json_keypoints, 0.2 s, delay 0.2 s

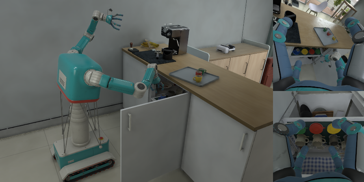R 620 -280 748, 29 -5 -96, 73 65 19, 69, tips 0 -41 123, 42 0 124, 0 41 123, -41 0 123. L 490 163 1248, 84 -48 -24, 10 -31 95, 120, tips 0 67 123, 66 0 123, 0 -66 123, -67 0 123. Base. Camera -518 -1768 1618, 48 77 -43, 86 -52 3
{"right": {"points": [585.6, -274.0, 863.1, 587.7, -308.4, 739.9, 652.7, -250.7, 756.8], "thumb": [0.0, -41.1, 123.1], "index": [41.8, 0.0, 123.5], "middle": [0.0, 40.9, 122.7], "ring": [-40.9, 0.0, 123.2]}, "left": {"points": [388.6, 220.6, 1277.0, 496.6, 141.4, 1313.7, 482.9, 184.7, 1181.6], "thumb": [0.0, 66.7, 123.2], "index": [66.3, 0.0, 123.4], "middle": [0.0, -66.3, 123.1], "ring": [-66.7, 0.0, 123.3]}, "base": [0.0, 0.0, 0.000]}

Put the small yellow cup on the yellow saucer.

{"right": {"points": [588.7, -346.3, 978.9, 574.2, -379.1, 856.0, 652.4, -338.3, 868.1], "thumb": [0.0, -41.3, 123.1], "index": [41.1, 0.0, 123.1], "middle": [0.0, 41.2, 122.7], "ring": [-40.8, 0.0, 123.2]}, "left": {"points": [388.2, 220.9, 1277.0, 496.2, 141.6, 1313.8, 482.4, 185.0, 1181.5], "index": [66.6, 0.0, 123.3], "middle": [0.0, -66.7, 123.0], "ring": [-66.3, 0.0, 123.2]}, "base": [0.2, 0.0, 0.000]}
